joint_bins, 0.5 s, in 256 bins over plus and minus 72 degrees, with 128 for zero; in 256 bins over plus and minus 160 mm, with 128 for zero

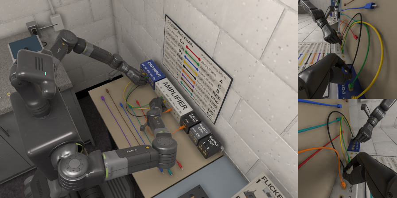R joints 77 12 -117 79 -6 -20 42, 550 80 47, 72 6 -69, -1 100 7, 0, tips 15 36 124, 16 58 126, 6 45 63, -10 43 57, -22 41 51. L joints 76 57 -116 77 10 24 8, 551 302 47, 71 -7 -70, 3 100 -7, 0, tips 15 -37 125, 16 -58 127, 7 -45 63, -10 -43 56, -22 -42 51. Torso joints 353. Base. Camera 80 -592 1209, 30 52 -80, 87 -49 0

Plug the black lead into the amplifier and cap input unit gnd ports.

127 127 129 124 127 131 128 0 127 128 129 128 128 128 128 128 128 128 128 128 128 128 128 128 125 128 123 128 131 129 0 126 128 127 128 128 128 128 128 128 128 128 128 128 128 128 128 128 128 128
